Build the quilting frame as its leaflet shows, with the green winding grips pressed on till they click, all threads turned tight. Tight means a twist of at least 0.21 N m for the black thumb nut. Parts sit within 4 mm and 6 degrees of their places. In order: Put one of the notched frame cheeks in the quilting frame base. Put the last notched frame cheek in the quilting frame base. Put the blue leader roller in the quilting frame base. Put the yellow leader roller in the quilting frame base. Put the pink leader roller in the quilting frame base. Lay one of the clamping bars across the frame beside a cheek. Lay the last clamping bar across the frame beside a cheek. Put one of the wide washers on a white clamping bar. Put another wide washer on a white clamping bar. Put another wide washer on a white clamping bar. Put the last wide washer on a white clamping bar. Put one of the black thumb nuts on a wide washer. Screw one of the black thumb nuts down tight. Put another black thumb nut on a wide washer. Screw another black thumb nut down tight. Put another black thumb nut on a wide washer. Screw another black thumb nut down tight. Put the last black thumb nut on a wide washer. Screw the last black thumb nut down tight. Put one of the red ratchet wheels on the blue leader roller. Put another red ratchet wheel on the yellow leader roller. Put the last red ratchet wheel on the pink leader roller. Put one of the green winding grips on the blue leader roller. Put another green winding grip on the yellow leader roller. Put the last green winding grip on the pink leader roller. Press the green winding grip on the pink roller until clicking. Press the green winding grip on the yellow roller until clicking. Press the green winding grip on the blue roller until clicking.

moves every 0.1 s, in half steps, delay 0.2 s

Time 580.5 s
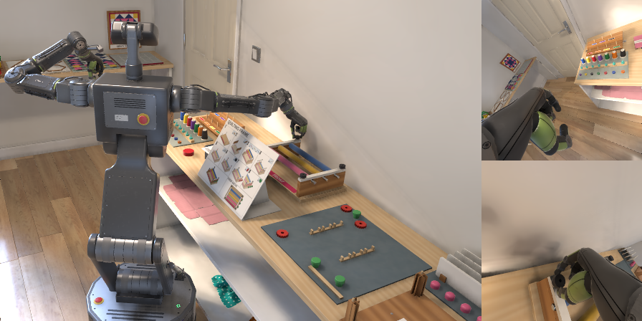C526 R584730801500600500596500472009t505529624i524561626m507545569r490542562l478541556e531670737 L339670802501600500471501404016t517474607i517431608m506456574r490460566l478461560e275658741

Rt509508498
Rt506501500i498500500
Rt504498500i499503500
Rt503497500i499504500
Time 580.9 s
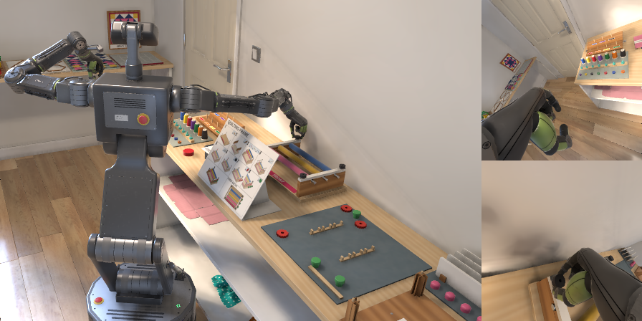C526 R584730801500600500596500472013t514526625i516564626m507545569r490542562l478541556e531670737 L339670802501600500471501404016t517474607i517431608m506456574r490460566l478461560e275658741

Rt498497499i501503499
Rt491500500i508501500
Rt485504500i514497500
Rt484508500i515493500
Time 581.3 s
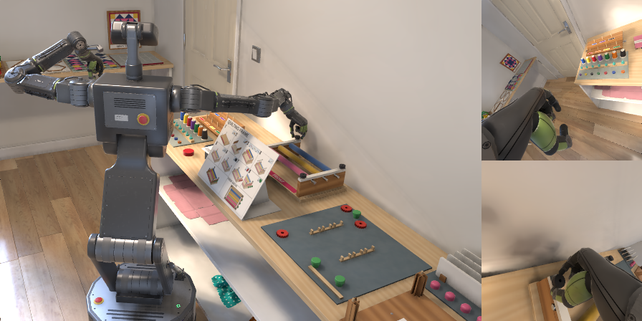C526 R584730801500600500596500472018t514523624i518568625m507545569r490542562l478541556e531670737 L339670802501600500471501404016t517474607i517431608m506456574r490460566l478461560e275658741

Rt490508500i508492500
Rt498508499i501492499
Rt505509499i496491498
Rt507508499i495492498
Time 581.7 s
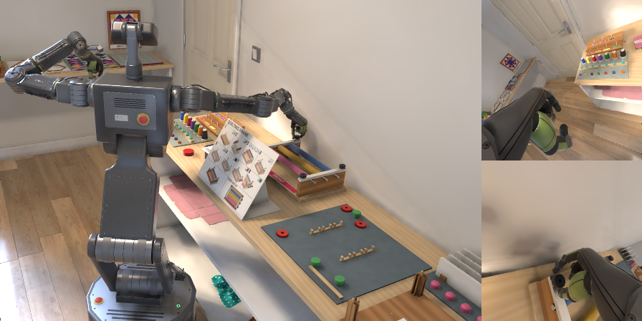C526 R584730801500600500596500472006t499532625i531560626m507545569r490542562l478541556e531670737 L339670802501600500471501404016t517474607i517431608m506456574r490460566l478461560e275658741

Rt507505500i496495499
Rt507504500i495496499
Rt509504499i495496498
Rt510503499i494497498
Rt511504499i493497498
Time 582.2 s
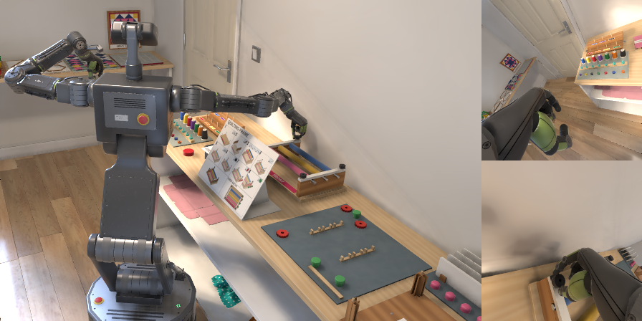C526 R584730802500600500596500472005t502532624i528559626m507545569r490542562l478541556e531670737 L339670802501600500471501404016t517474607i517431608m506456574r490460566l478461560e275658741

Rt512505499i493496498
Rt512506498i493495498
Rt511507498i495494498
hold
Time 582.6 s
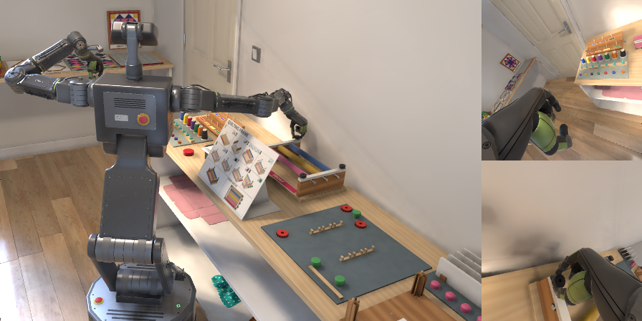C526 R584730801500600500596500472012t509527625i520563626m507545569r490542562l478541556e531670737 L339670802501600500471501404016t517474607i517431608m506456574r490460566l478461560e275658741

Rt504500500i498501500
Rt503497500i499504500
Rt500497500
Rt494498500i505502500
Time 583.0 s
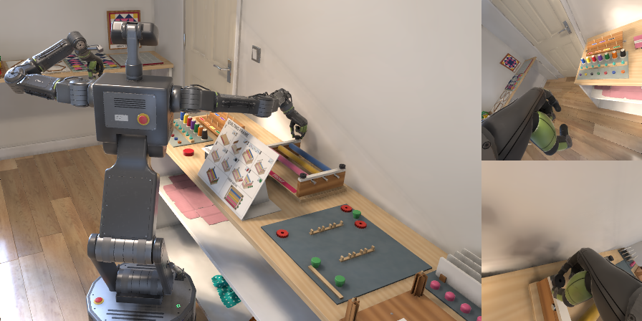C526 R584730801500600500596500472014t516526625i516564626m507545569r490542562l478541556e531670737 L339670802501600500471501404016t517474607i517431608m506456574r490460566l478461560e275658741

Rt487502500i512499500
Rt484506500i516494500
Rt488508500i512492500
Rt495508499i504492499
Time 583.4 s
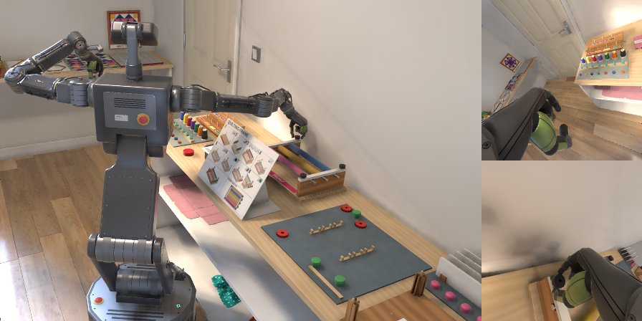C526 R584730801500600500596500472017t508524625i523567626m507545569r490542562l478541556e531670737 L339670802501600500471501404016t517474607i517431608m506456574r490460566l478461560e275658741

Rt502509499i497492498
Rt506509499i494492498
Rt507506500
Rt507505500i496495499
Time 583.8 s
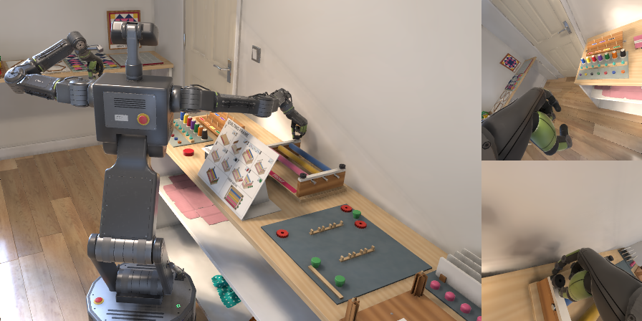C526 R584730802500600500596500472004t500532624i530558625m507545569r490542562l478541556e531670737 L339670802501600500471501404016t517474607i517431608m506456574r490460566l478461560e275658741

Rt508504499i496496498
Rt509504499i494497498
Rt511503499i493497498
Rt512504499i493496498
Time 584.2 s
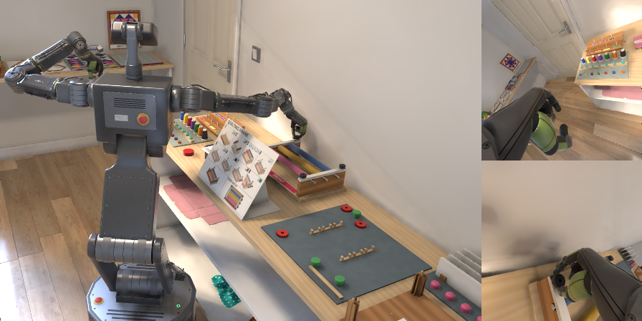C526 R584730802500600500596500472007t503531624i527560625m507545569r490542562l478541556e531670737 L339670802501600500471501404016t517474607i517431608m506456574r490460566l478461560e275658741

Rt512506498i493495498
Rt511507498i494494498
Rt509508498
Rt505501500i498500500
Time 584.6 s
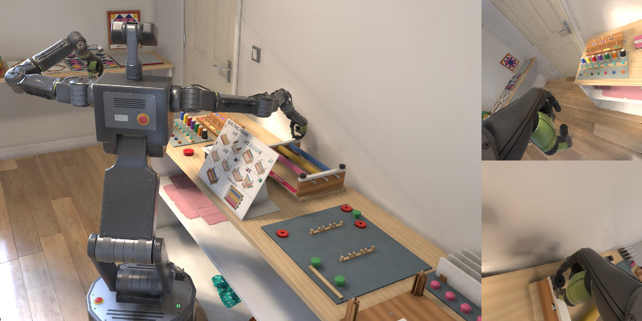C526 R584730801500600500596500472013t512526625i517564626m507545569r490542562l478541556e531670737 L339670802501600500471501404016t517474607i517431608m506456574r490460566l478461560e275658741

Rt503498500i499503500
Rt502497500i499504500
Rt497498500i503503500
Rt489500500i509500500
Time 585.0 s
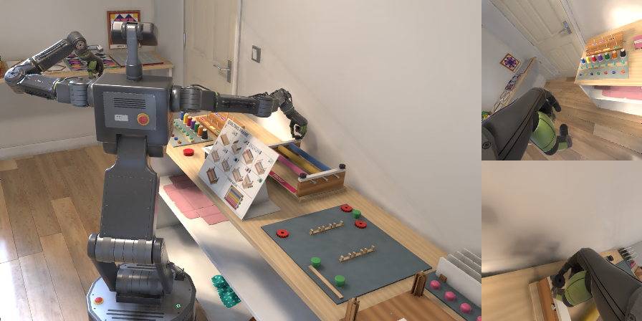C526 R584730801500600500596500472016t517525625i515566626m507545569r490542562l478541556e531670737 L339670802501600500471501404016t517474607i517431608m506456574r490460566l478461560e275658741

Rt484505500i515496500
R498498498t485508500i514493500
Rt492508499i507492499
Rt501509499i500492499
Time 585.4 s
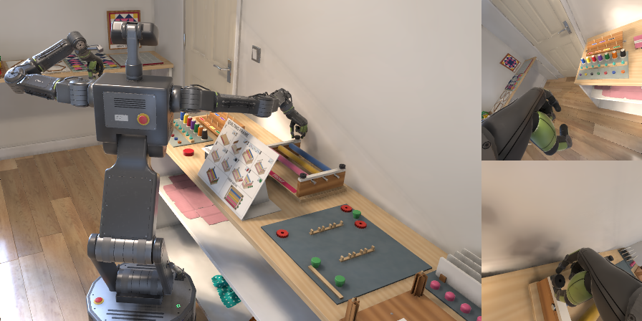C526 R584730801500600500596500472013t502527625i529564626m507545569r490542562l478541556e531670737 L339670802501600500471501404016t517474607i517431608m506456574r490460566l478461560e275658741

Rt506509499i495491498
Rt507506500i495494499
Rt507505500
Rt507504500i495496499
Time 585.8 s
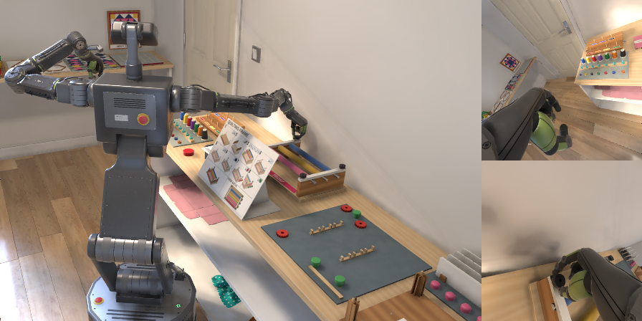C526 R584730801500600500596500472004t501533624i529558625m507545569r490542562l478541556e531670737 L339670802501600500471501404016t517474607i517431608m506456574r490460566l478461560e275658741

Rt509504499i495496498
Rt510503499i494497498
Rt511504499i493496498
Rt512505499i493496498
Rt512506498i493495498
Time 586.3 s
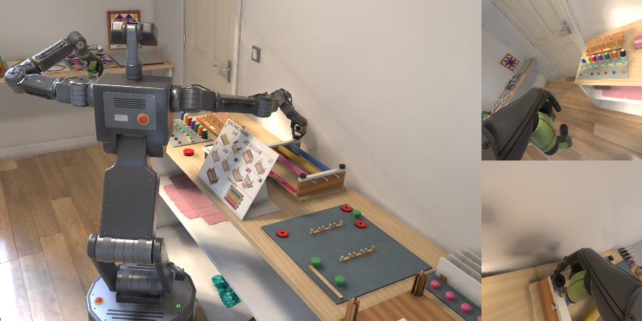C526 R584730801500600500596500472009t505529624i525561626m507545569r490542562l478541556e531670737 L339670802501600500471501404016t517474607i517431608m506456574r490460566l478461560e275658741

Rt510508498
Rt507501500i497500500
Rt504499500i498502500
Rt503497500i499504500
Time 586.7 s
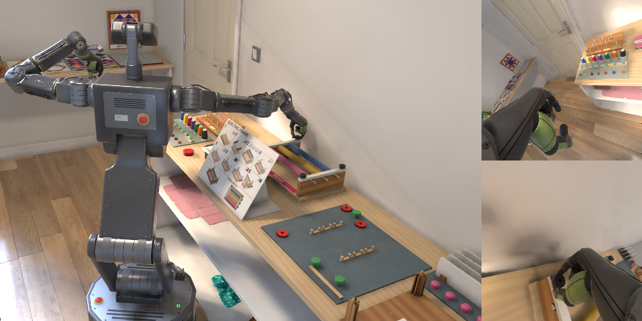C526 R584730801500600500596500472013t514526625i516564626m507545569r490542562l478541556e531670737 L339670802501600500471501404016t517474607i517431608m506456574r490460566l478461560e275658741

Rt499497499i500503499
Rt492499500i507502500
Rt486503500i513498500
Rt484507500i516494500
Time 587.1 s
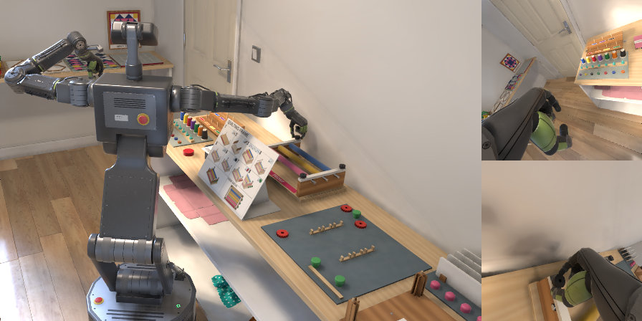C526 R584730801500600500596500472017t517524625i515567626m507545569r490542562l478541556e531670737 L339670802501600500471501404016t517474607i517431608m506456574r490460566l478461560e275658741

Rt489508500i510492500
Rt497509499i503492499
Rt504509499i496491498
Rt507508499i495492498
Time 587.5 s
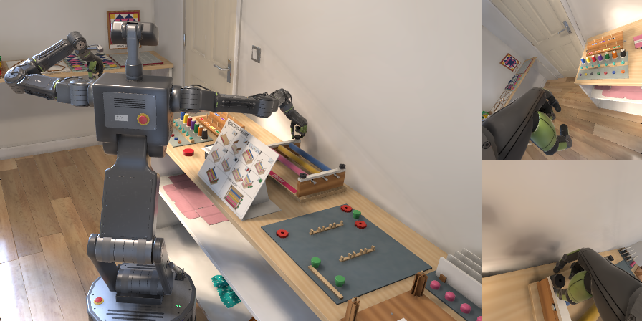C526 R584730801500600500596500472009t499530625i532561626m507545569r490542562l478541556e531670737 L339670802501600500471501404016t517474607i517431608m506456574r490460566l478461560e275658741

Rt507505500
Rt507504500i496496499
Rt508504500i495496499
Rt509503499i493497498
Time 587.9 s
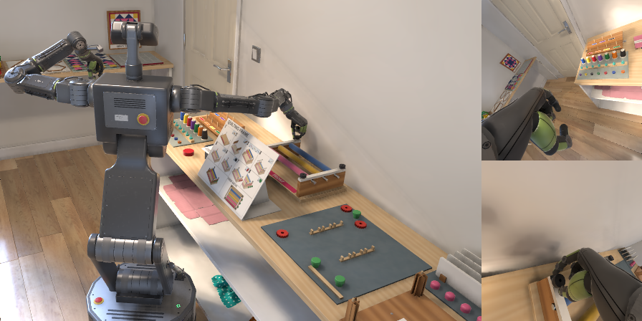C526 R584730801500600500596500472004t502532624i529558625m507545569r490542562l478541556e531670737 L339670802501600500471501404016t517474607i517431608m506456574r490460566l478461560e275658741

Rt511504499i493497498
Rt512504499i493496498
Rt512506498i493495498
Rt511507498i494494498
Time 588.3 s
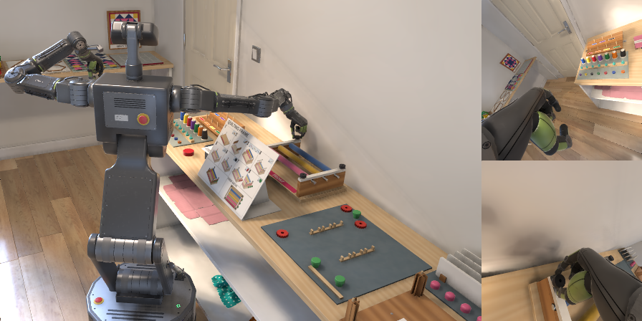C526 R584730802500600500596500472011t507528625i522562626m507545569r490542562l478541556e531670737 L339670802501600500471501404016t517474607i517431608m506456574r490460566l478461560e275658741

Rt509508498
Rt505501500i498501500
Rt503498500i499504500
Rt501497500i499504500
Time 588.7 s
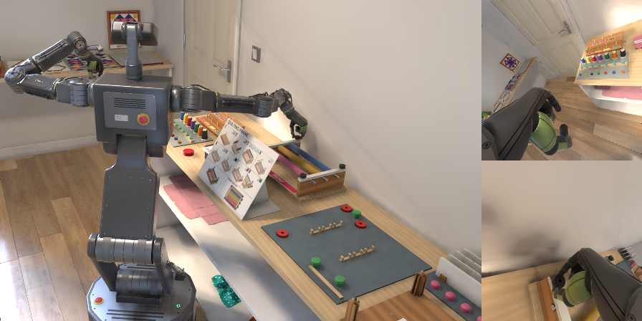C526 R584730801500600500596500472014t516526625i515564626m507545569r490542562l478541556e531670737 L339670802501600500471501404016t517474607i517431608m506456574r490460566l478461560e275658741

Rt495498500i504503500
Rt488501500i511499500
Rt484505500i516495500
Rt486508500i513493500
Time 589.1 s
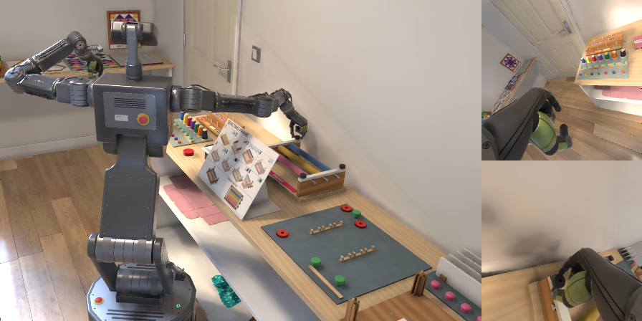C526 R584730801500600500596500472018t512524625i519568626m507545569r490542562l478541556e531670737 L339670802501600500471501404016t517474607i517431608m506456574r490460566l478461560e275658741

Rt494508499i506492499
Rt502509499i499492499
Rt507509499i495491498
Rt507506500i495494499
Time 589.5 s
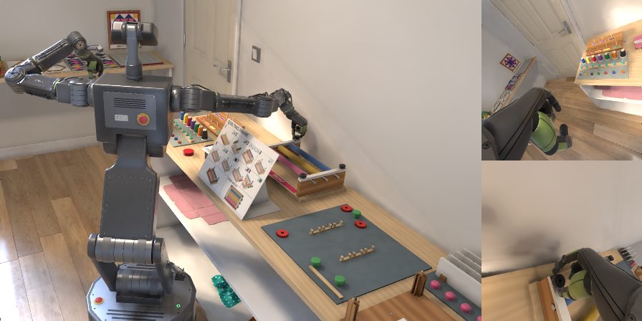C526 R584730801500600500596500472005t500532624i531559625m506545569r490542562l478541556e531670737 L339670802501600500471501404016t517474607i517431608m506456574r490460566l478461560e275658741

Rt507505500
Rt508504499i495496498
Rt509504499i494496498
Rt510503499i493497498
Rt512504499i493496498
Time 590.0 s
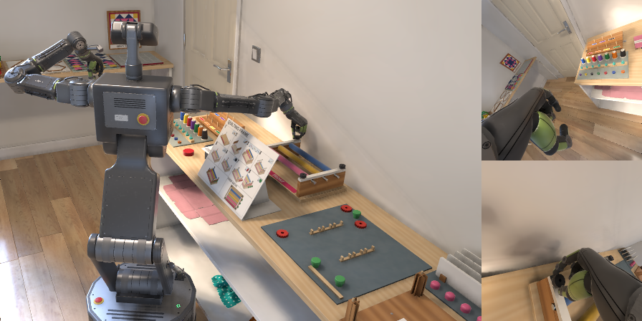C526 R584730801500600500596500472006t502532624i528559626m507545569r490542562l478541556e531670737 L339670802501600500471501404016t517474607i517431608m506456574r490460566l478461560e275658741

Rt512506499i493496498
Rt511507498i493494498
Rt510508498
Rt506501500i497500500
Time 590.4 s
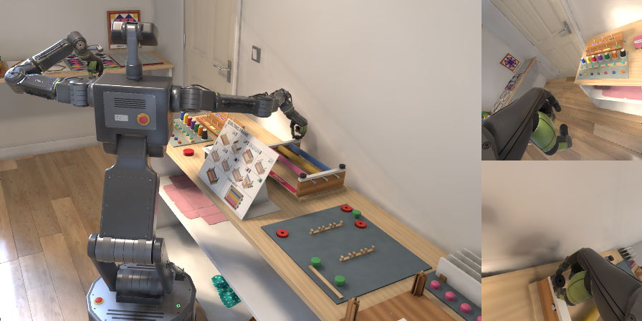C526 R584730801500600500596500472013t510527625i519563626m506545569r490542562l478541556e531670737 L339670802501600500471501404016t517474607i517431608m506456574r490460566l478461560e275658741

Rt504498500i499503500
Rt502497500i500504500
Rt498497499i502503499
Rt490500499i508501499
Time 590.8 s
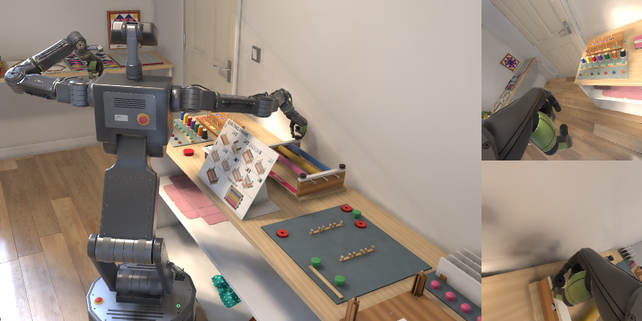C526 R584730801500600500596500472016t517525625i515566626m507545569r490542562l478541556e531670737 L339670802501600500471501404016t517474607i517431608m506456574r490460566l478461560e275658741

Rt485504500i514497500
Rt484507500i515493500
Rt491508500i509492500
Rt499509499i501492499
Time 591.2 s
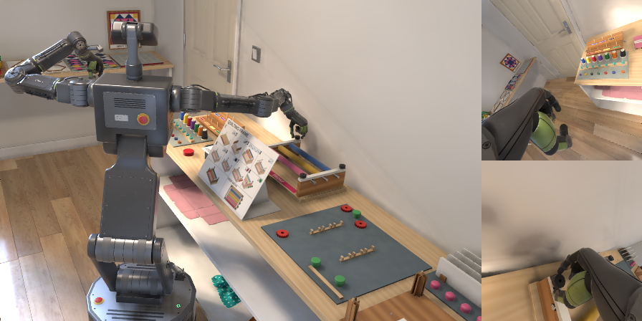C526 R584730801500600500596500472016t506525625i526566625m507545569r490542562l478541556e531670737 L339670802501600500471501404016t517474607i517431608m506456574r490460566l478461560e275658741

Rt505509500i496492499
Rt506508499i494492498
Rt507505500i496495499
Rt507504500i495496499
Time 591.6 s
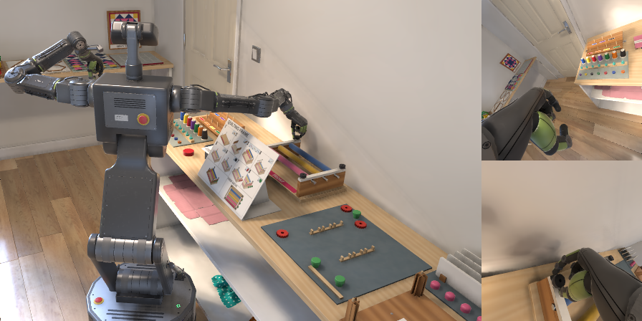C526 R584730801500600500596500472004t500532624i530558625m506545569r490542562l478541556e531670737 L339670802501600500471501404016t517474607i517431608m506456574r490460566l478461560e275658741

Rt508504499i495496498
Rt510504499i494497498
Rt511504499i493496498
Rt512505499i493496498
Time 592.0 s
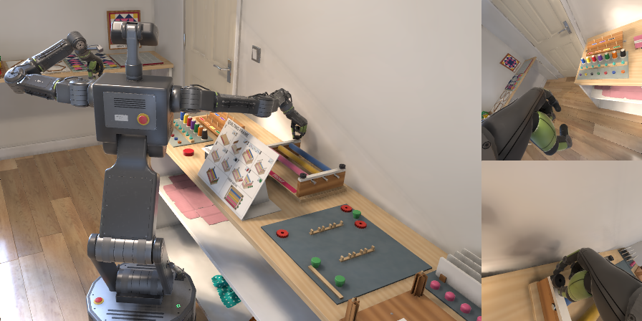C526 R584730802500600500596500472007t503531624i526560626m507545569r490542562l478541556e531670737 L339670802501600500471501404016t517474607i517431608m506456574r490460566l478461560e275658741

Rt512506498i493495498
Rt511508498i495494498
hold
Rt505500500i498501500
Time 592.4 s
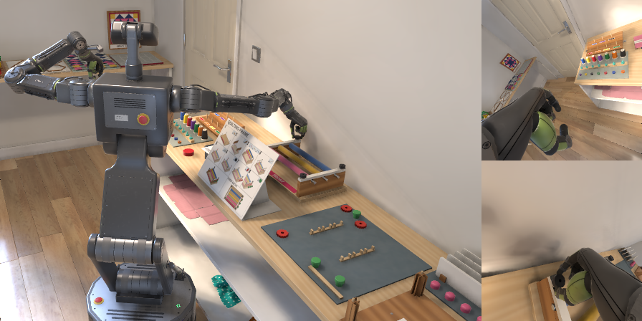C526 R584730801500600500596500472013t511526625i517564626m507545569r490542562l478541556e531670737 L339670802501600500471501404016t517474607i517431608m506456574r490460566l478461560e275658741

Rt504497500i499504500
Rt502497500i500504500
Rt495499500i506502500
Rt487503500i512498500
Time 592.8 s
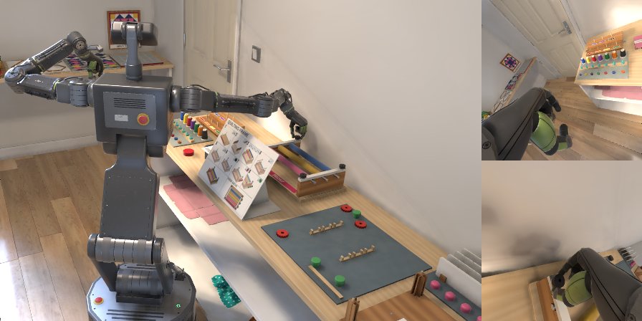C526 R584730801500600500596500472017t517524625i515566626m507545569r490542562l478541556e531670737 L339670802501600500471501404016t517474607i517431608m506456574r490460566l478461560e275658741

R498498498t483507500i515494500
Rt487508499i511492499
Rt495508499i504492499
Rt503508499i498492499
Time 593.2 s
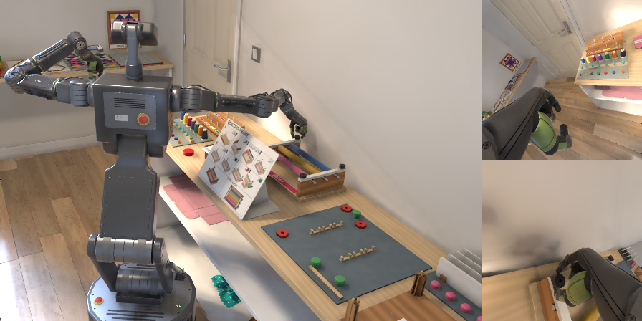C526 R584730802500600500596500472013t502527625i529564626m507545569r490542562l478541556e531670737 L339670802501600500471501404016t517474607i517431608m506456574r490460566l478461560e275658741

Rt506509500i495492499
Rt508506500
Ri496496499
Rt508504499i495496498
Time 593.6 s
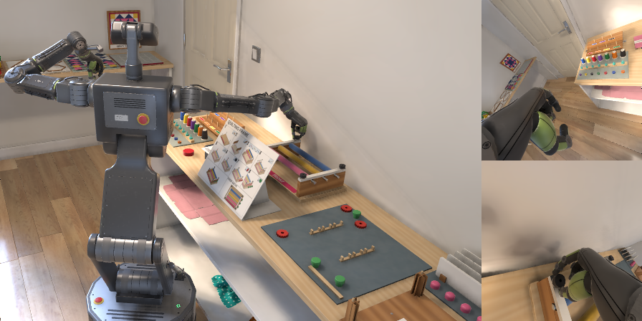C526 R584730802500600500596500472004t500532625i529558626m507545569r490542562l478541556e531670737 L339670802501600500471501404016t517474607i517431608m506456574r490460566l478461560e275658741

Rt509504499i494497498
Rt510504499i493497498
Rt511505499i493496498
Rt511506498i493495498
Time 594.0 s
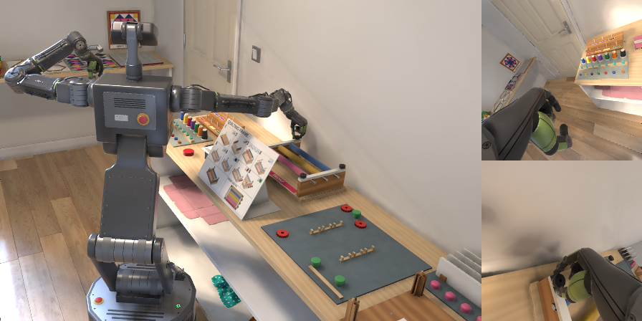C526 R584730802500600500596500472009t504530625i525561626m507545569r490542562l478541556e531670737 L339670802501600500471501404016t517474607i517431608m506456574r490460566l478461560e275658741

Rt510507498i494494498
Rt509508498
Rt505501500i498501500
Rt503498500i499504500
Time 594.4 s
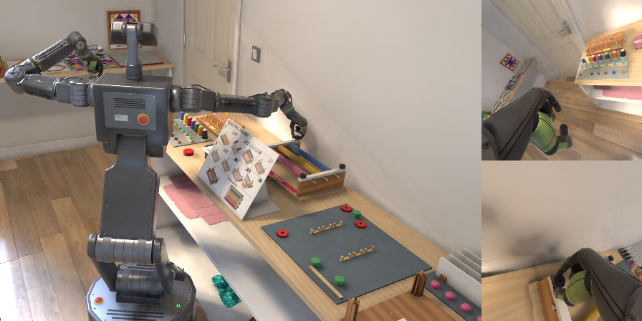C526 R584730801500600500596500472013t514527625i516563626m507545569r490542562l478541556e531670737 L339670802501600500471501404016t517474607i517431608m506456574r490460566l478461560e275658741

Rt502497500i499505500
Rt497498499i503503499
Rt490500500i510500500
Rt484505500i515495500
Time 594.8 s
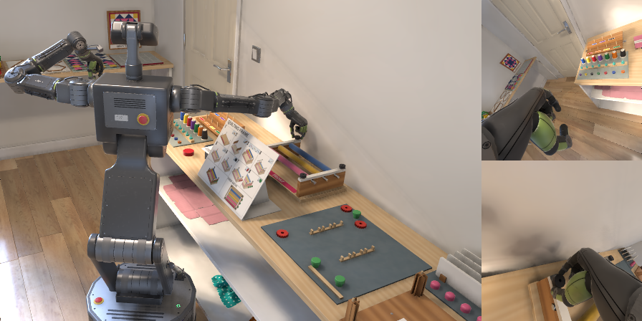C526 R584730801500600500596500472017t517524625i515567626m507545569r490542562l478541556e531670737 L339670802501600500471501404016t517474607i517431608m506456574r490460566l478461560e275658741

Rt485507500i514493500
Rt492508499i507492499
Rt500509499i499492499
Rt506509500i495492499
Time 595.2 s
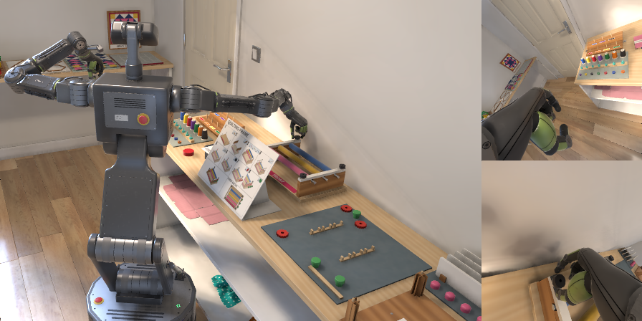C526 R584730802500600500596500472011t500528625i531563626m507545569r490542562l478541556e531670737 L339670802501600500471501404016t517474607i517431608m506456574r490460566l478461560e275658741

Rt507506500i495494499
Rt507505500
Rt507504499i496496498
Rt508503499i495497498
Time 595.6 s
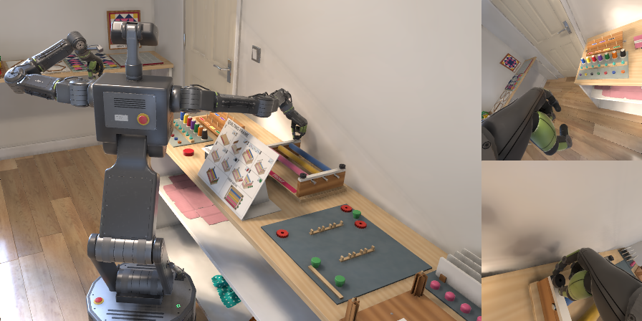C526 R584730802500600500596500472004t501533625i529558625m507545569r490542562l478541556e531670737 L339670802501600500471501404016t517474607i517431608m506456574r490460566l478461560e275658741

Rt510503499i494497498
Rt511504499i493497498
Rt511505499i493496499
Rt511506498i493495498
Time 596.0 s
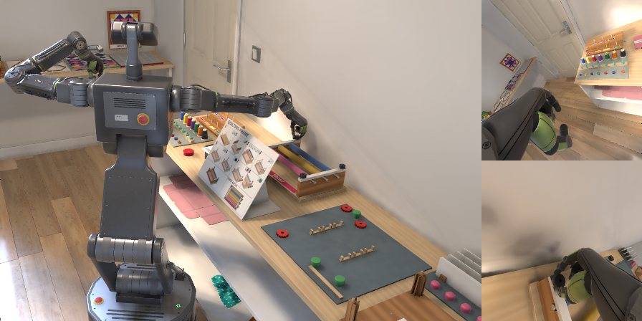C526 R584730802500600500596500472009t505530624i524561625m507545569r490542562l478541556e531670737 L339670802501600500471501404016t517474607i517431608m506456574r490460566l478461560e275658741

Rt510507498
Rt506501500i497500500
Rt504499500i499503500
Rt503497500i499505500
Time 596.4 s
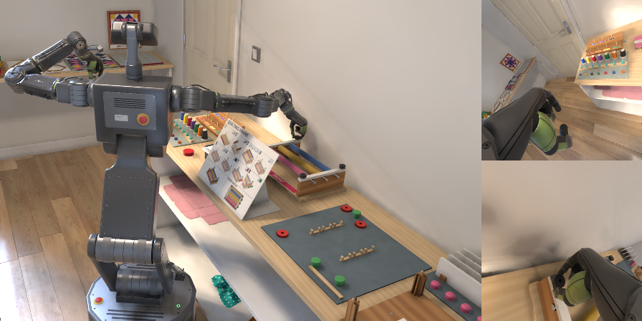C526 R584730801500600500596500472013t514527625i516563625m507545569r490542562l478541556e531670737 L339670802501600500471501404016t517474607i517431608m506456574r490460566l478461560e275658741

Rt500497499i501504499
Rt493499500i507502500
Rt485503500i513497500
Rt483507500i515493500
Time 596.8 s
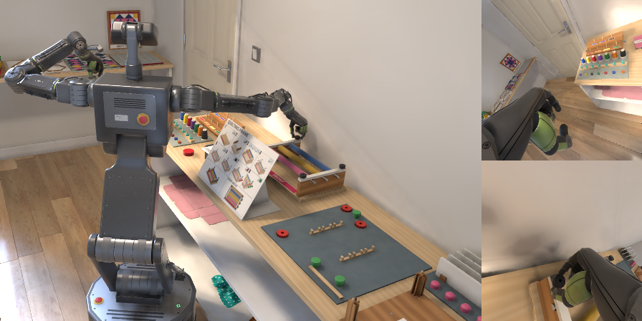C526 R584730802500600500596500472018t517524624i516568625m507545569r490542562l478541556e531670737 L339670802501600500471501404016t517474607i517431608m506456574r490460566l478461560e275658741

Rt489508500i510492500
Rt497508499i502492499
Rt504509500i496492499
Rt507508499i495492498
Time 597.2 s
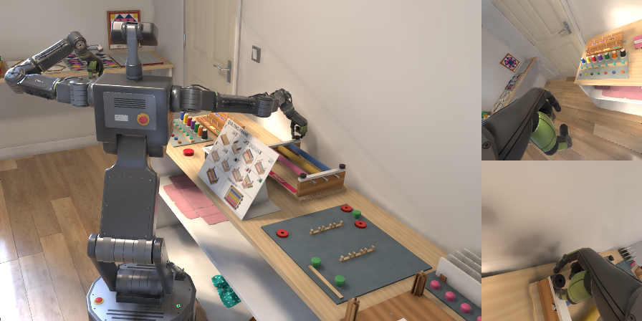C526 R584730802500600500596500472010t500529625i531562625m507545569r490542562l478541556e531670737 L339670802501600500471501404016t517474607i517431608m506456574r490460566l478461560e275658741

Rt507505500i496495499
Rt507504500i496496499
Rt508504499i495497498
Rt509503499i494497498
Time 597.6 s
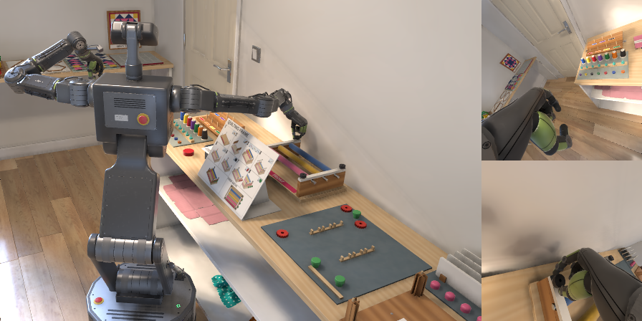C526 R584730802500600500596500472004t502533624i529558625m507545569r490542562l478541556e531670737 L339670802501600500471501404016t517474607i517431608m506456574r490460566l478461560e275658741

Rt511504499i494497498
Rt511504498i493496498
Rt511506498i493495498
Rt511507498
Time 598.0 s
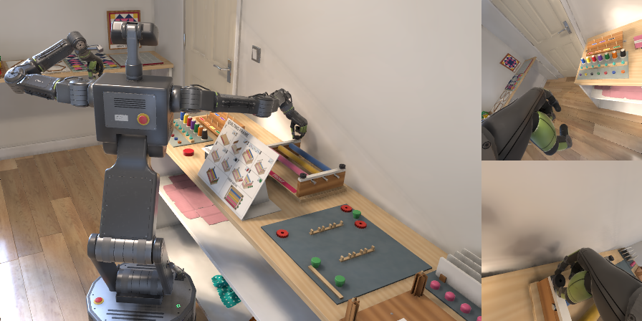C526 R584730802500600500596500472010t506529625i523562625m507545569r490542562l478541556e531670737 L339670802501600500471501404016t517474607i517431608m506456574r490460566l478461560e275658741

hold
Rt505500500i498501500
Rt503497500i498504500
Ri499505500
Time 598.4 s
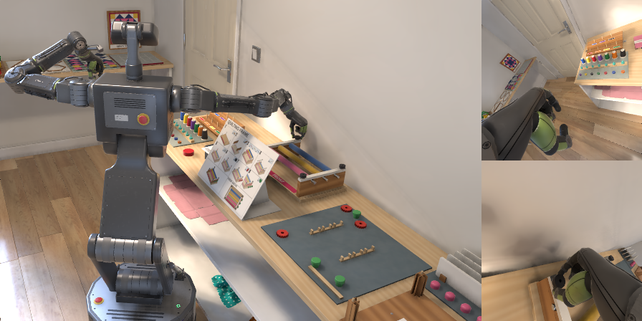C526 R584730801500600500596500472013t515526625i516563625m507545569r490542562l478541556e531670737 L339670802501600500471501404016t517474607i517431608m506456574r490460566l478461560e275658741

Rt496498500i504503500
Rt488501500i511499500
Rt483506500i515495500
Rt485508500i513493500
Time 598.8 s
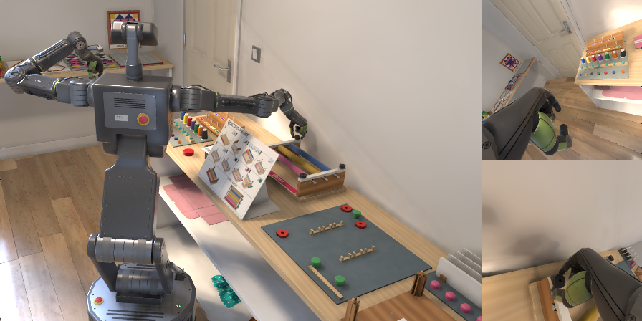C526 R584730802500600500596500472018t516524625i516568625m507545569r490542562l478541556e531670737 L339670802501600500471501404016t517474607i517431608m506456574r490460566l478461560e275658741

Rt494509499i506492499
Rt502509499i499492499
Rt507509499i495491498
Rt508505500i495494499
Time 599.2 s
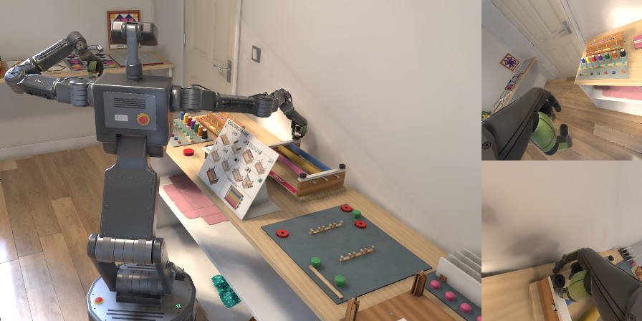C526 R584730802500600500596500472006t499532624i532560625m507545569r490542562l478541556e531670737 L339670802501600500471501404016t517474607i517431608m506456574r490460566l478461560e275658741

hold
Rt508504500i495496499
Rt509503499i494497498
Rt510503499i493497498
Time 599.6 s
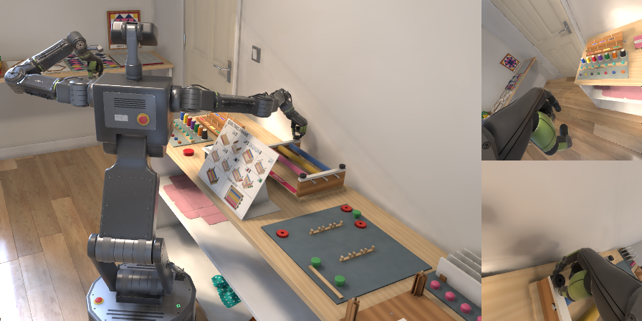C526 R584730801500600500596500472004t501533624i529558626m507545569r490542562l478541556e531670737 L339670802501600500471501404016t517474607i517431608m506456574r490460566l478461560e275658741

Rt512504499i493497498
Rt512506499i493495498
Rt512507498i494494498
Rt510508498
